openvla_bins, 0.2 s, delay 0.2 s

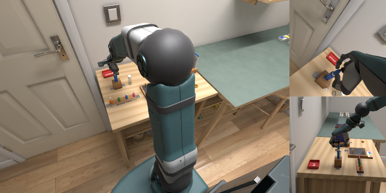R -164 -130 771, 0 66 75, -42 -68 60, 5, tips 13 33 106, 24 61 108, 7 44 72. Camera 1424, 0 -66 -75

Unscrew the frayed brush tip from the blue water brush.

128 128 128 128 128 128 0 128 134 126 129 120 125 128 128 128
